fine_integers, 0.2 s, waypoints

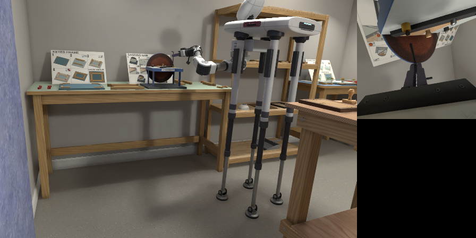R 722 266 1086, 88 43 -21, -44 90 -1, 5. Base. Camera -1113 1621 1111, 76 -60 -25, -61 -79 5
72224,26577,108601,-4106,17459,3212,457,0,0,0

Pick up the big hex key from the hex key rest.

72213,26463,107671,-4107,17462,3209,32,1,-2,0
